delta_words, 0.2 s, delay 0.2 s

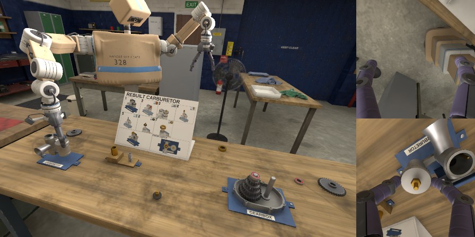R -488 428 592, 0 100 0, -67 0 74, 46, tips 0 -31 146, 0 32 146. L 156 151 1005, 0 100 0, -93 0 -36, 126, tips 0 75 146, 0 -74 147. Base. Camera 544, 2 44 90, 100 -5 0

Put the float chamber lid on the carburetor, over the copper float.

R down 3 cw 49 close 15t500516496i500475493 L right 0 B500500500
